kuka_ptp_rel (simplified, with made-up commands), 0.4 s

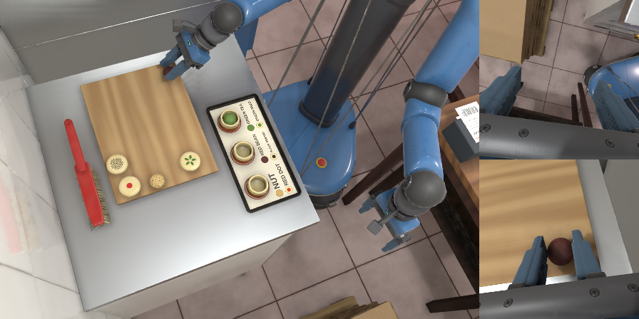R joints 10 -17 118 -19 -58 -154, 458 -346 949, 60 -39 -70, -54 -84 1, 34. L joints 16 12 105 0 -109 135, 503 333 981, 12 3 -99, -49 -87 -9, 94. Torso joints 776. Base. Camera 955 122 1986, -36 -14 -92, -58 81 10

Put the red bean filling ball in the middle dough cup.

R: PTP_REL {A1 -18.45, A2 2.98, A3 0.27, A4 -10.68, A5 -10.40, A6 16.30}
R: GRIP(32.1)
